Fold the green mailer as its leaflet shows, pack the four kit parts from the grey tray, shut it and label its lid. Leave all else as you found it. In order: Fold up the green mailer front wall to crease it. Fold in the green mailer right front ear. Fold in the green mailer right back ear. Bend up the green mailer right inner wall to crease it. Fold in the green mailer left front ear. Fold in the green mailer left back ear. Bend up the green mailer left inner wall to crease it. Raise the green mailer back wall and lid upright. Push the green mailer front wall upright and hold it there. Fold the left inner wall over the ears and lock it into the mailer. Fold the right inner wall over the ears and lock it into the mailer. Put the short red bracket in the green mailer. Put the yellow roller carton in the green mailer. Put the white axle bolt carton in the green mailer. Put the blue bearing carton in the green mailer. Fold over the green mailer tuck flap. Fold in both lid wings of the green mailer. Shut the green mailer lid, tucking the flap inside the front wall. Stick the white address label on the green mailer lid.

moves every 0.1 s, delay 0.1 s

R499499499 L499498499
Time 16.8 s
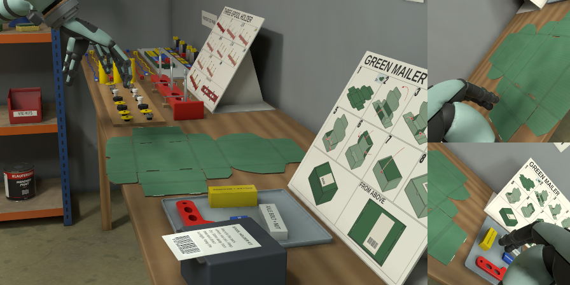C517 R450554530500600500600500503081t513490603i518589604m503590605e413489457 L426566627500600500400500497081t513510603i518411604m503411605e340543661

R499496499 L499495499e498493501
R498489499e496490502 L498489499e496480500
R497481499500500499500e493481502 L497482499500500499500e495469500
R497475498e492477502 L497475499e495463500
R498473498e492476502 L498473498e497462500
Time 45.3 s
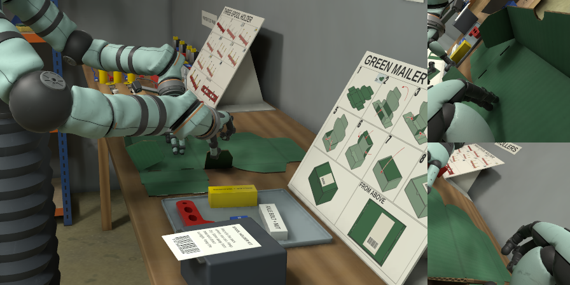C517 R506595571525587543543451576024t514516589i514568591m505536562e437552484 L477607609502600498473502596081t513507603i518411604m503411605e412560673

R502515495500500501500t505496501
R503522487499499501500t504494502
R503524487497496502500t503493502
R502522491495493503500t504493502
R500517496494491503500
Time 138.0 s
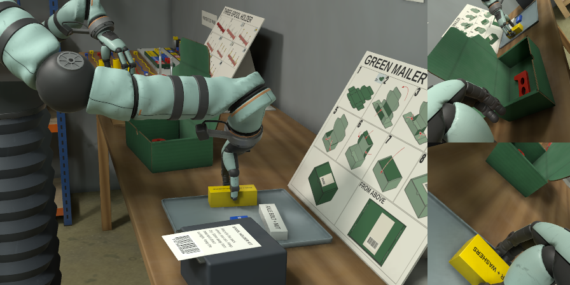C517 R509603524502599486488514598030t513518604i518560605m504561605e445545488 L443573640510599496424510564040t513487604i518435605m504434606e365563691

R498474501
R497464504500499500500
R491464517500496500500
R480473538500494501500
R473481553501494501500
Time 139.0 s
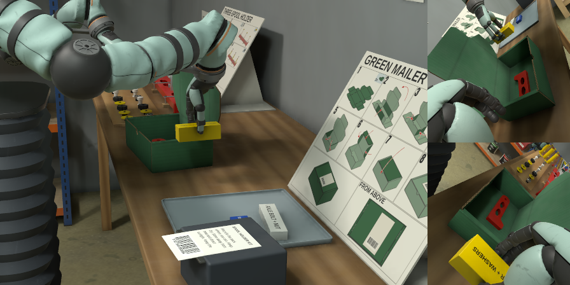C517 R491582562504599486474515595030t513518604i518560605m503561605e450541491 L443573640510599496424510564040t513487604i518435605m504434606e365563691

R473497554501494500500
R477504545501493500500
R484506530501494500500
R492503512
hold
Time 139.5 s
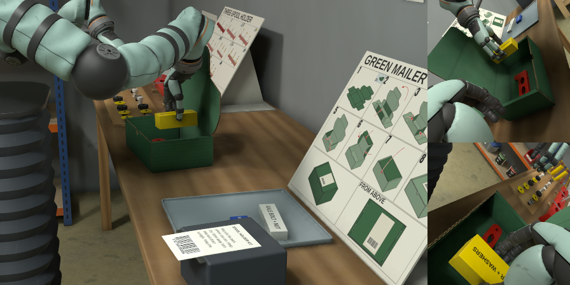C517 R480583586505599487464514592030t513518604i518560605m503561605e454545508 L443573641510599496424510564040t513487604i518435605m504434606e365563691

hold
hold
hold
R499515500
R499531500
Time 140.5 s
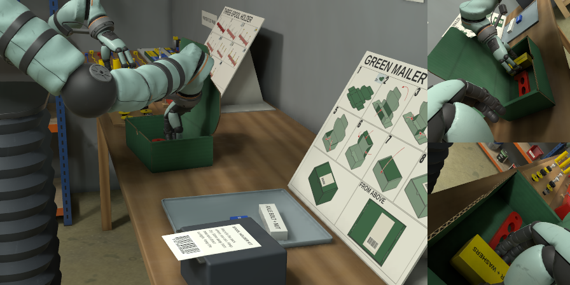C517 R480602587504599487464513592030t513518604i518560605m503561605e448554511 L443573640510599496424510564040t513487604i518435605m504434606e365563691

hold
hold
R499499499t500505499i500496499m500498499
Rt499500500i500499500m500499500
Rt500499500i500501500m500501500
Rt500499500i500502500m500502500
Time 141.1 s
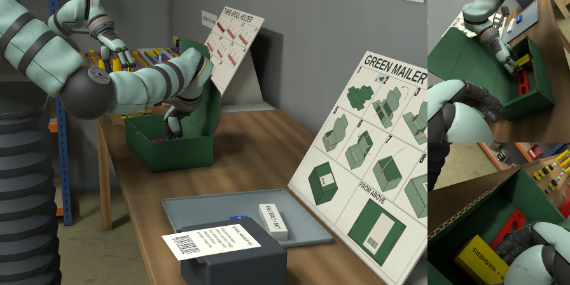C517 R480603586505599487464514592032t513517604i518561605m503561605e448554511 L443573641510599496424510564040t513487604i518435605m504434606e365563691

Rt500499500i500503500m500503500
Rt500498500i500503500m500503500
Rt500495500i500506500m500505500
hold
hold
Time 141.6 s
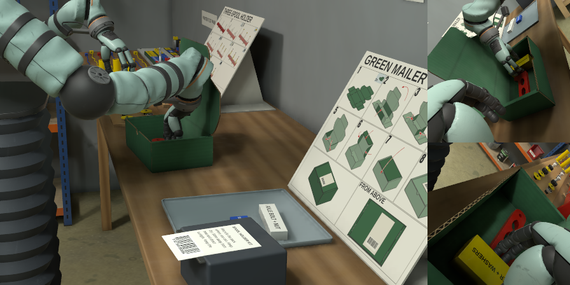C517 R480603586505599487464514592040t512513604i518566605m503566605e448554511 L443573640510599496424510564040t513487604i518435605m504434606e365563691

hold
hold
Ri499501500
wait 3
R499486499t500502500i500497500m500497500
R499471499t500504500i500498500m500499500
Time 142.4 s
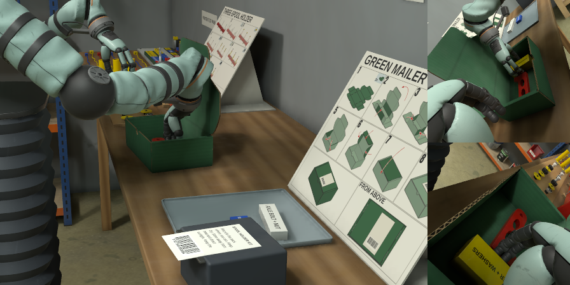C517 R480602586505599487464513592044t512511604i517568605m503568605e448554511 L443573641510599496424510564040t513487604i518435605m504434606e365563691

R499459500t501508500i500495500m500498500
R500453495500502500500t500501500i501499500e512481491
R504463471501515499500e500488467
R508477446502529499500e484494443
R511484435503535499500e475495439
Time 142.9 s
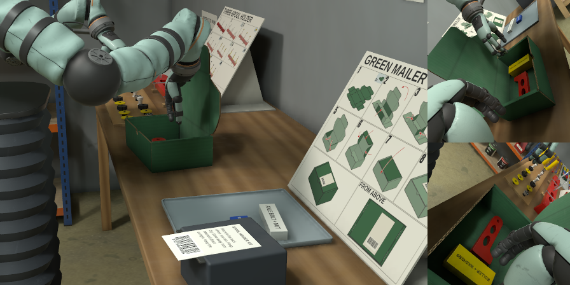C517 R481582578504599487480513597038t513514604i518565605m503565605e451547503 L443573641510599496424510564040t513487604i518435605m504434606e365563691

R515488434503536499500e471493444
R521494436502535499500e471492453
R527497439502533499500e473492463
R532499442502531499500e478492472
R536500443501529498500e483493480
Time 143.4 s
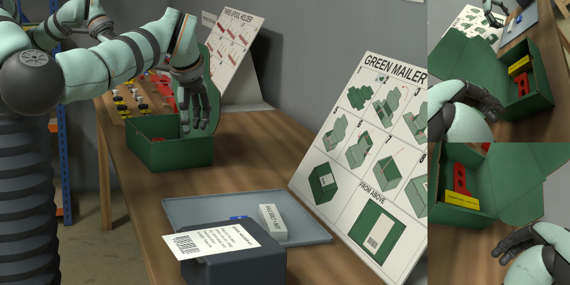C517 R492578543499600492545507589039t513514604i518565605m503565605e436543474 L442573640510599496424510564040t513487604i518435605m504434606e365563691

R538500444501528498500e489495487
R540500444502528498500
R542501446502529498500
R542501449501531498500
R536503456501534498500
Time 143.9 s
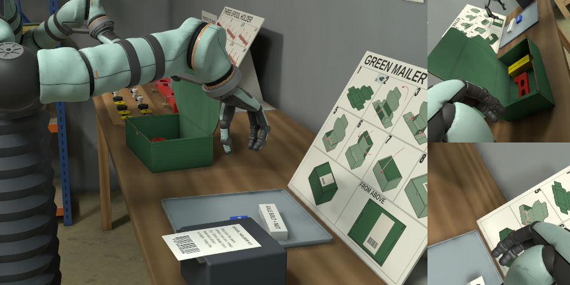C517 R514579512498600497585503552039t513514604i518565605m503565605e431539467 L443573640510599496424510564040t513487604i518435605m504434606e365563691

R528507467502534498500
R516523481501525498500
R506537493500514498500
R501527499499506499500
R499510501
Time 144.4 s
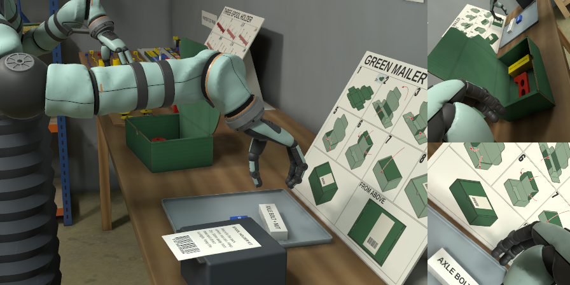C517 R525590500500600501600500510039t513514604i518565605m503565605e433543472 L443573640510599496424510564040t513487604i518435605m504434606e365563691

hold
hold
hold
hold
R498499501
hold
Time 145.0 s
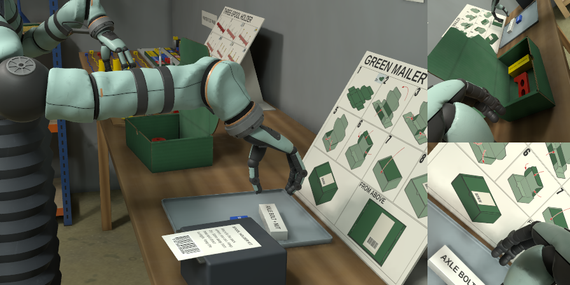C517 R525592500500600500600500509039t513514604i518565605m503565605e433545473 L443573640510599497424510564040t513487604i518435605m504434606e365563691

R499498501
hold
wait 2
R499516500
R500532501501500500500
R500530501
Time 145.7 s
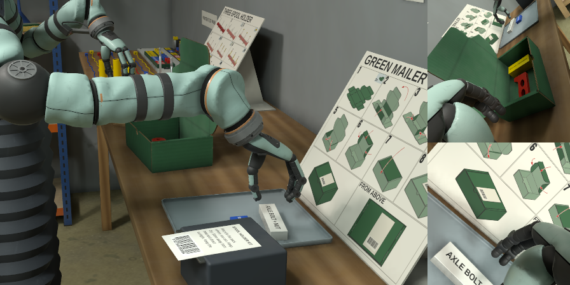C517 R525597500499600500600501510039t513514604i518565605m503565605e433546473 L442573640510599497424510564040t513487604i518435605m504434606e365563691

R499522500
R499511500
R499502500
hold
hold
Rt500504500i500495500m500495500
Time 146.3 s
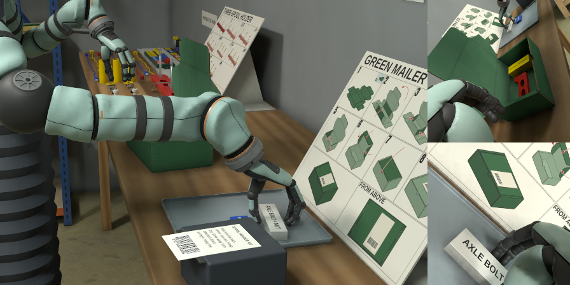C517 R525606500500600500600500510039t513514604i518565605m503565605e432550477 L443573640510599497424510564040t513487604i518435605m504434606e365563691

hold
Ri500495500m500495500
Rt500504500i500495500m500495500
Ri500495500m500496500
Rt500503500i500495500m500496500
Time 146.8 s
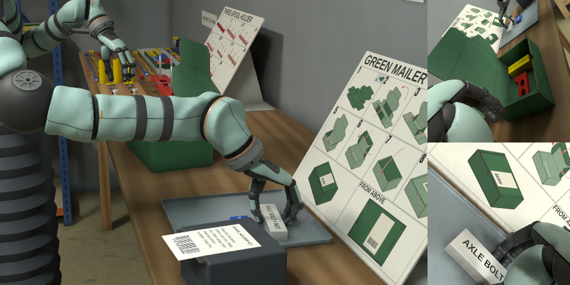C517 R525606500500600500600500510028t513518604i518558605m503558605e432550477 L443573640510599497424510564040t513487604i518435605m504434605e365563691

Rt500499500i500499500m500495500
Rt500502500i499498499m501500500
Rt500507499i499496499m500500499
Rt501512498i499493498m500499499
R499494500
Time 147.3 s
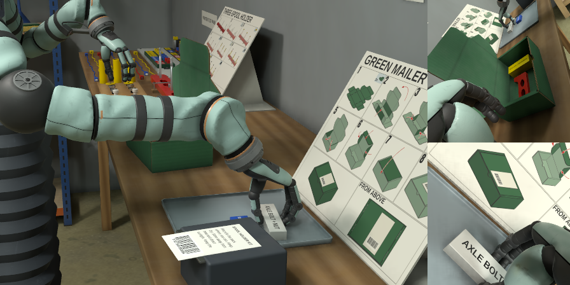C517 R525606500500600500600500510025t513519604i517556605m503557605e432550477 L443573640510599497424510564040t513487604i518435605m504434606e365563691

R499485500t501511498i500492498m500496499
R499474500
R498464500
R489460506500499500500
R472461517500497500500
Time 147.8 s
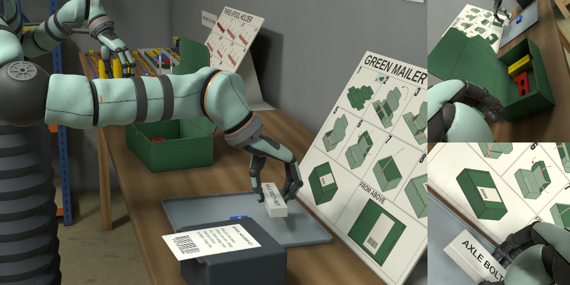C517 R525593501500600500600500510024t513520604i518556605m503556605e432547474 L443573640510599497424510564040t513487604i518435605m504434606e365563691

R457468527500495500500
R449477534500495500500
R446484539500496500500
R447489543501497501500e487507497
R452492548501496501500
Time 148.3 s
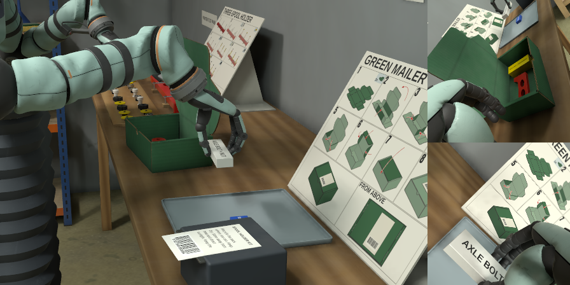C517 R500580518501600500599499517024t513520604i518555605m503556605e423543464 L442573640510599497424510564040t513487604i518435605m504434605e365563691

R459495554500496501500
R467497559500496501500
R475498563501496501500
R481498565501496501500
R483498566500496501500
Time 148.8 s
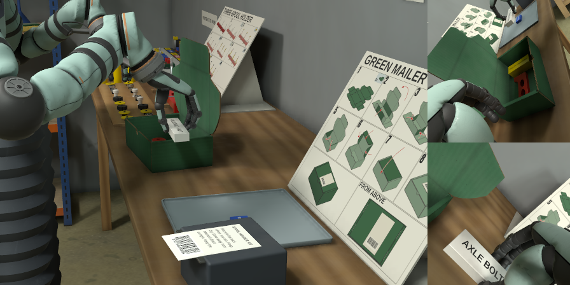C517 R482578550500600500597499524024t513520604i518555605m503556605e428552475 L443573640510599497424510564040t513487604i518435605m504434606e365563691

R485499566500497500500
R486499566501497500500
R487499566501496500500
R488500566501496500500
R490504561501496500500
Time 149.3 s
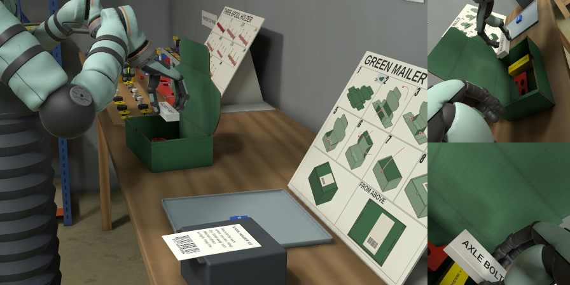C517 R475579587500600500595500530024t513520604i518555605m503556605e440561508 L443573641510599497424510564040t513487604i518435605m504434606e365563691

R492511551501495500500
R494511534501496500500
R498505513
hold
hold
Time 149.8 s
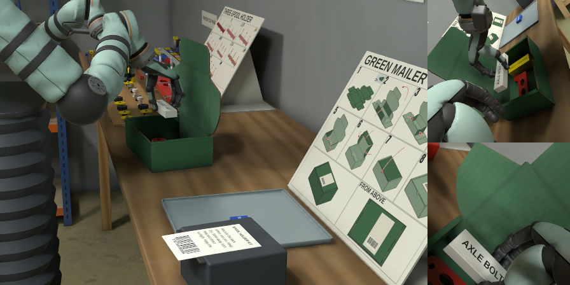C517 R473583607500600500593500536024t513520604i518555605m503556605e442561527 L442573641510599496424510564040t513487604i518435605m504434606e365563691

hold
hold
hold
hold
R499498498
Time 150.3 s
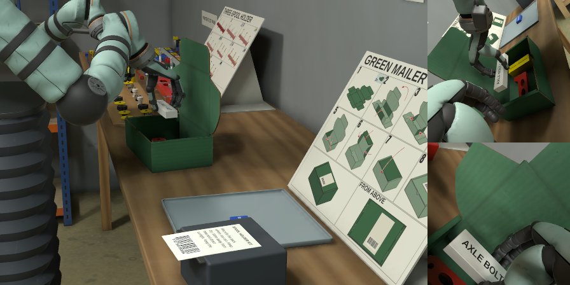C517 R473583607500600500593500536024t513520604i518555605m503556605e442561527 L443573641510599496424510564040t513487604i518435605m504434606e365563691

hold
hold
hold
R499515498500499500500e501500494
R498531498e499502490
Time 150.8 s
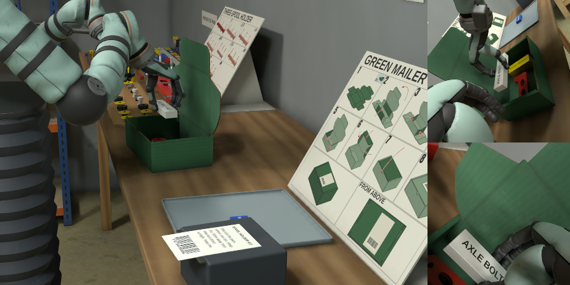C517 R473584607500600500593500536024t513520604i518555605m503556605e442561527 L442573641510599496424510564040t513487604i518435605m504434606e365563691

R499535498
R499532498500499500500
R499525498
R499516499
R499506499
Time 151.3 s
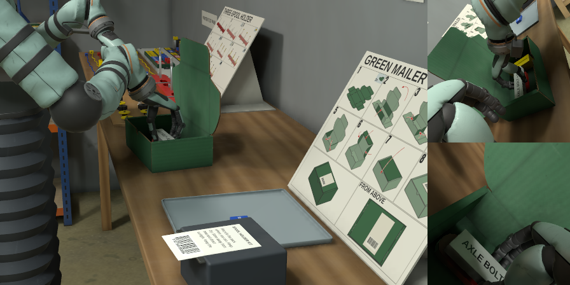C517 R472601606500600500593500537024t513520604i518555605m503556605e440563523 L443573641510599496424510564040t513487604i518435605m504434606e365563691

hold
hold
R499499499t500508498i500495499m500498500
Rt500503500i500498500m500499500
Rt500499500i500501500m500501500
Rt500499500i500501500
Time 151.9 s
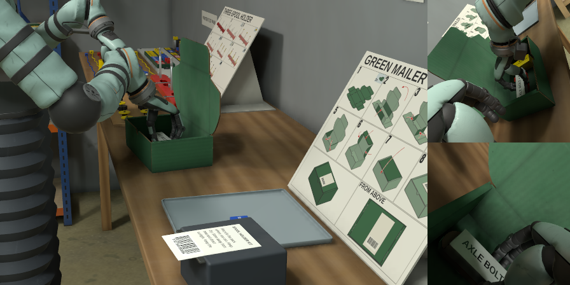C517 R472603606500600500593500537025t512519605i518556606m503557605e440564523 L442573641510599496424510564040t513487604i518435605m504434606e365563691

Rt500498500i500502500m500502500
Rt500498500i500502500m500503500
Rt500495500i500506500m500506500
Ri500507500m500506500
Rt500497500
hold
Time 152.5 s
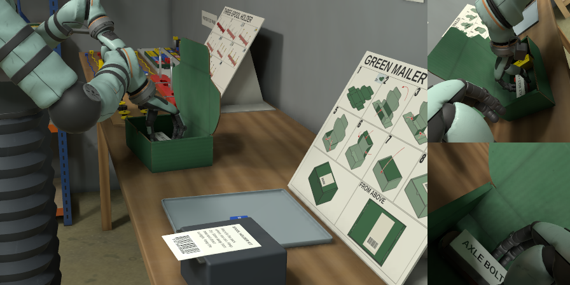C517 R472603606500600500593500537038t512514605i518564606m503564605e440564523 L443573641510599496424510564040t513487604i518435605m504434606e365563691

hold
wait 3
R499486499i500501500m500501500
R499472499e505495502
R499460499e507493504
R500454494e507494503
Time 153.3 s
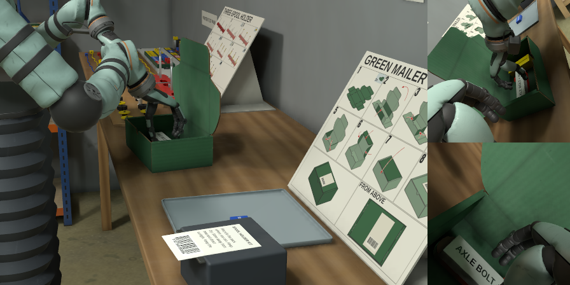C517 R472597606500600500593500537040t512513605i518566606m503565605e441563523 L443573641510599496424510564040t513487604i518435605m504434606e365563691

R505465468500502500500e503498479
R510481441500503500500e498499452
R514488429500503500500e494495439
R516491426499504500500e491490437
R517493427499504500500
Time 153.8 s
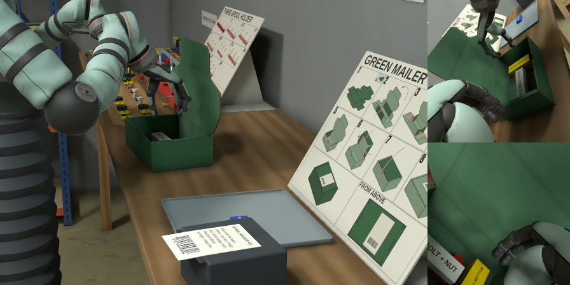C517 R476581585500600501594500534040t512513605i518566606m503566605e441560507 L443573641510599496424510564040t513487604i518435605m504434606e365563691

R519494429499504500500
R522495431499504500500
R524496432499503500500
R527498432499503500500
R529499433500503500500
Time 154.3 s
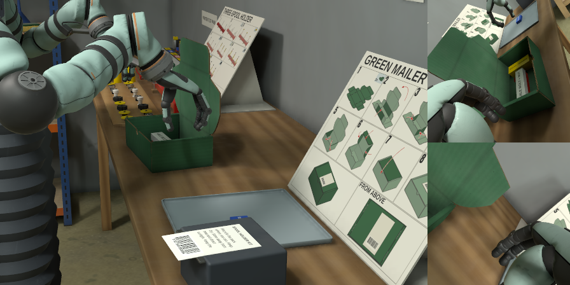C517 R488579546500600500596500528040t512513605i518566606m503566605e431549475 L443573640510599496424510564040t513487604i518435605m504434606e365563691

R531499435500502499500
R532500436499502499500
R532501437499503500500
R532505440500503500500
R524524455500503499500
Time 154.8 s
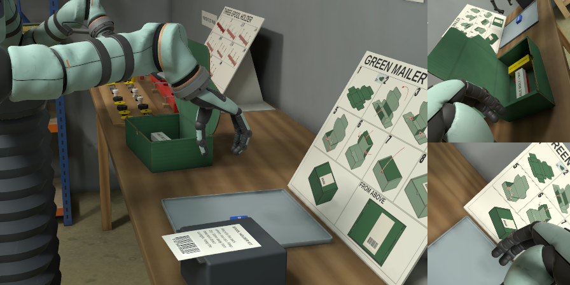C517 R505579509500600500597500523040t512513605i518566606m503566605e423536461 L443573640510599496424510564040t513487604i518435605m504434606e365563691

R513540474499503499500
R505529489
R500509499
hold
R498499502
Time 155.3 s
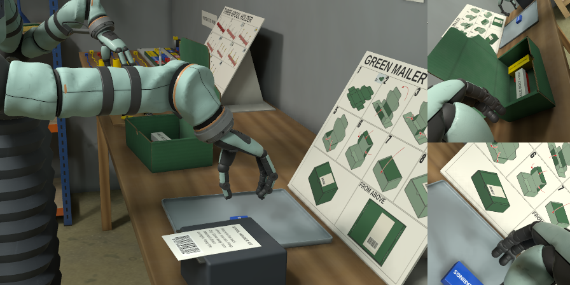C517 R513592495500600500598500520040t512513605i518566606m503566605e422540462 L443573640510599497424510564040t513487604i518435605m504434606e365563691

hold
hold
hold
R499498502
hold
hold
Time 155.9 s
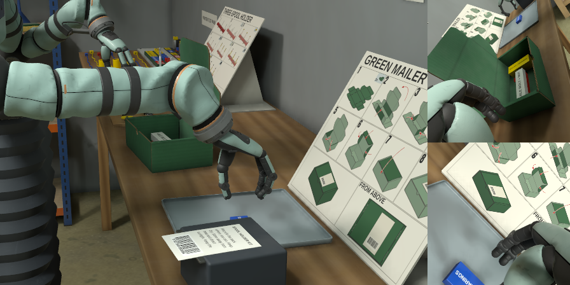C517 R512592496500600500598500520040t512513605i518566606m503566605e422541462 L443573640510599497424510564040t513487604i518435605m504434606e365563691

hold
R498516500
R498532500500499500500
R499530500
R499521500
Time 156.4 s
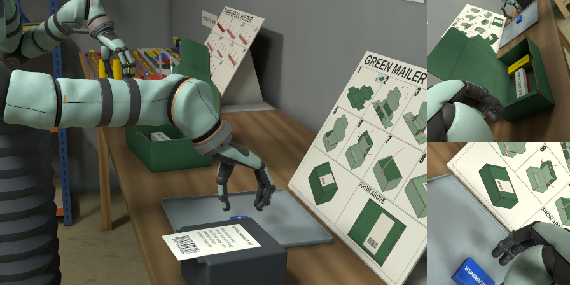C517 R512599496500600500598500520040t512513605i518566606m503566605e422544464 L442573640510599497424510564040t513487604i518435605m504434606e365563691

R498511500
hold
hold
hold
hold
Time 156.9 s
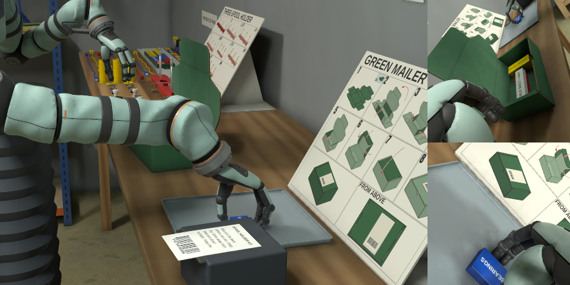C517 R512606496500600500598500520040t512513605i518566606m503566605e422547466 L443573640510599497424510564040t513487604i518435605m504434606e365563691

hold
hold
R499497499
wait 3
Rt500506500i500494500m500495500
hold
Ri500494500m500495500
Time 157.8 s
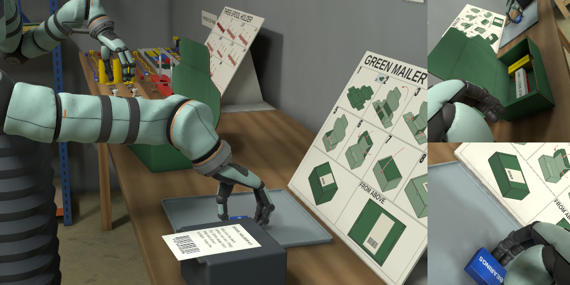C517 R512605496500600500598500520035t512515605i518563606m503563605e422547466 L443573640510599497424510564040t513487604i518435605m504434606e365563691

Rt500505500i500494500m500495500
Rt500505500i500494500m500495500
Rt501500500i500499500m500494500
Rt501504499i500497499m500499499
Rt501510498i500494498m501499499
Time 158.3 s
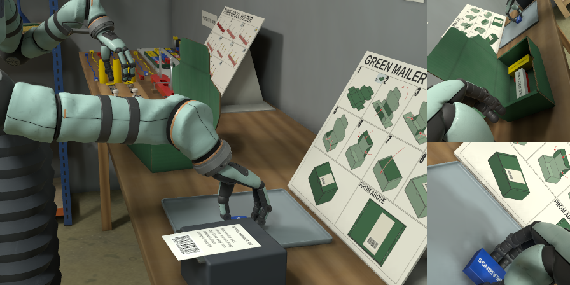C517 R512605496500600500598500520028t513517605i518558606m503557606e422547466 L443573640510599497424510564040t513487604i518435605m504434606e365563691

Rt501514497i499492498m501498499
Rm500497499
R499494501m500496499
R499485501i500491498
R499474500t500512497
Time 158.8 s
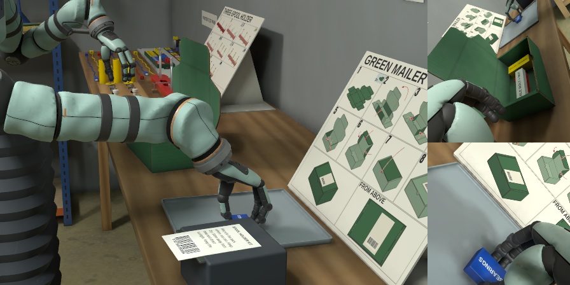C517 R512604496500600500598500520026t513520605i517558606m503558605e422547466 L443573640510599497424510564040t513487604i518435605m504434606e365563691

R499463500
R491458511500499500500
R476459529500498500500e494487490
R465466544500497501500
R459476554500497501500
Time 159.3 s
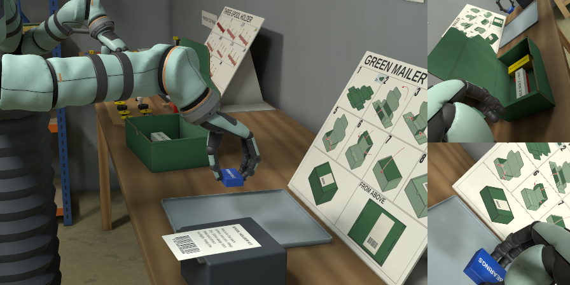C517 R506584504500600500597500522026t512519604i518557606m504558605e420539460 L443573640510599497424510564040t513487604i518435605m504434606e365563691

R459485559501497500500
R461490561501497500500
R465494564501497501500
R471497567501497501500
R477498569
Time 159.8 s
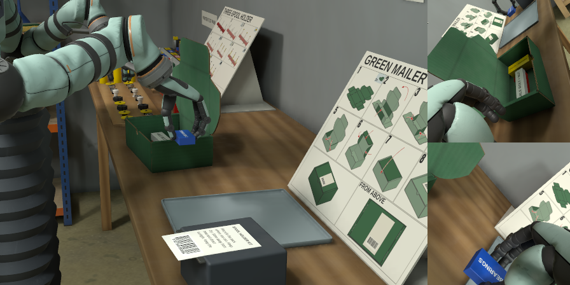C517 R486578538500600500596500527026t512519604i518557606m504558605e424544466 L442573640510599497424510564040t513487604i518435605m504434606e365563691

R480498570500498500500
R483498571500497500500t502512497i499492498
R484499571501497501500
R485499570501497500500
R487500570500497500500
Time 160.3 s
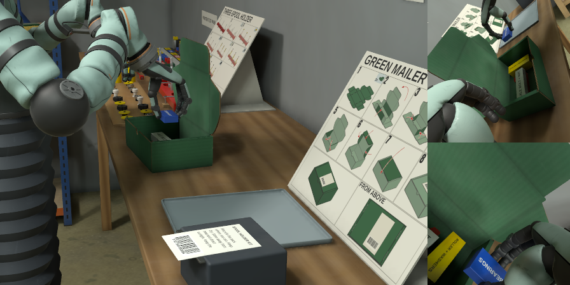C517 R476579577500600500595500532026t512520604i518557606m504558605e440557496 L443573640510599497424510564040t513487604i518435605m504434606e365563691

R488504565500497500500
R490511556501496500500
R493512537
R497506514
hold
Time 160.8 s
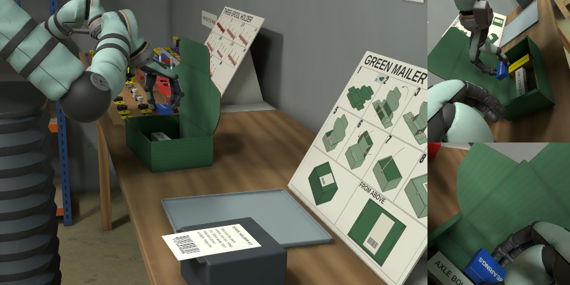C517 R472583607500600499593501536026t513519604i518557606m504558605e444560526 L442573641510599496424510564040t513487604i518435605m504434606e365563691

R500499497
hold
hold
hold
R500499499
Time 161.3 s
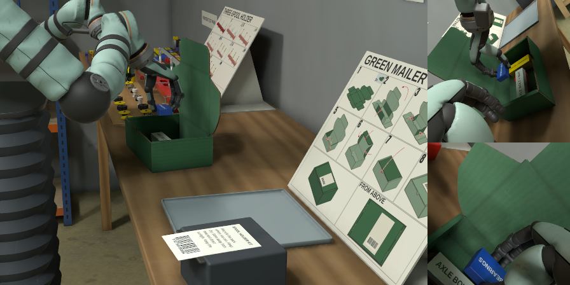C517 R472583606500600500593500536026t513519604i518557606m504558605e444560526 L443573641510599496424510564040t513487604i518435605m504434606e365563691

hold
hold
hold
hold
R499512499
R499525499500499499500
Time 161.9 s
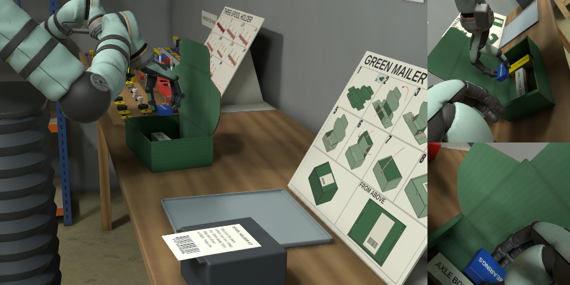C517 R472584606500600500593500536026t513520604i518557606m504558605e444560526 L443573641510599496424510564040t513487604i518435605m504434606e365563691

R500527498
R500524498
R500518498
R499511499e501500498
R499505499
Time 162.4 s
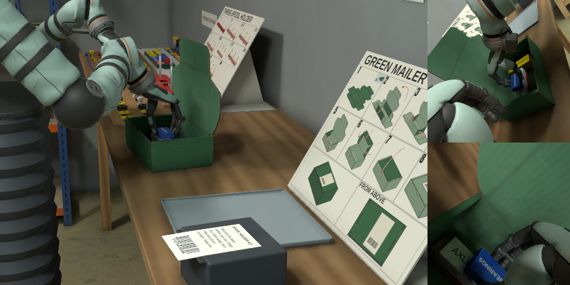C517 R472597606500600500593500537026t513519604i518557606m504558605e441562523 L443573641510599496424510564040t513487604i518435605m504434606e365563691

hold
hold
Rt501509499i500494499m500497499
Rt500503500i500498500m500499500
Rt500499500i500501500m500501500
